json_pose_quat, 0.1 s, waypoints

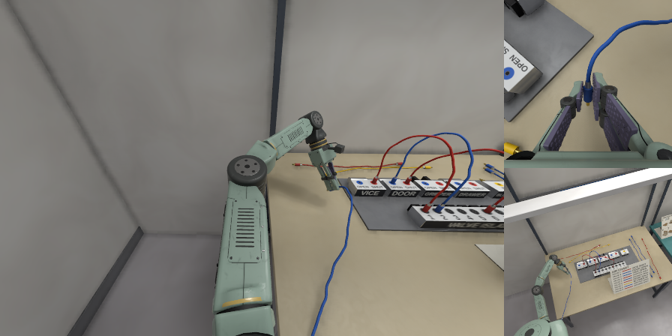R 757 -288 92, -46 -40 -79, -65 76 0, 14. Base. Camera 244 3 516, 82 2 -57, 3 -100 0
{"arm": {"position": [0.757, -0.288, 0.092], "rotation": [0.301, 0.329, -0.888, 0.113], "gripper": 0.014}, "base": [0.000, 0.000, 0.000]}

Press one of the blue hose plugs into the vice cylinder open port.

{"arm": {"position": [0.761, -0.335, 0.106], "rotation": [0.373, 0.386, -0.825, 0.178], "gripper": 0.000}}
